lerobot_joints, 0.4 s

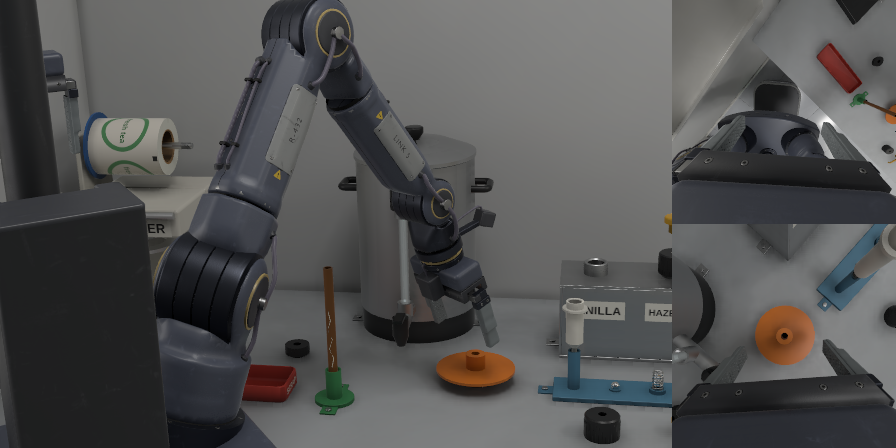R joints 40 22 -35 107 7 17 6, 206 -638 99, 5 -32 -95, -99 -14 0, 110. L joints -55 22 2 78 -12 96 57, 305 -51 434, 0 0 -100, 0 -100 0, 110. Torso joints 524. Base. Camera -1088 158 732, 87 -40 -29, -43 -90 -5
{"right_j1.pos": 39.9, "right_j2.pos": 21.8, "right_j3.pos": -35.2, "right_j4.pos": 106.8, "right_j5.pos": 7.0, "right_j6.pos": 17.2, "right_j7.pos": 6.3, "right_grip.pos": 100, "left_j1.pos": -54.8, "left_j2.pos": 22.3, "left_j3.pos": 1.6, "left_j4.pos": 78.4, "left_j5.pos": -11.6, "left_j6.pos": 96.1, "left_j7.pos": 56.8, "left_grip.pos": 100, "t1.pos": 524.0, "forward.pos": 0.0, "left.pos": 0.0, "turn_left.pos": 0.0}

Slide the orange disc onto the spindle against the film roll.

{"right_j1.pos": 41.4, "right_j2.pos": 22.9, "right_j3.pos": -33.9, "right_j4.pos": 106.3, "right_j5.pos": 7.8, "right_j6.pos": 16.6, "right_j7.pos": 5.7, "right_grip.pos": 63, "left_j1.pos": -54.8, "left_j2.pos": 22.4, "left_j3.pos": 1.6, "left_j4.pos": 78.3, "left_j5.pos": -11.6, "left_j6.pos": 96.1, "left_j7.pos": 56.8, "left_grip.pos": 100, "t1.pos": 524.0, "forward.pos": 0.1, "left.pos": 0.0, "turn_left.pos": 0.0}
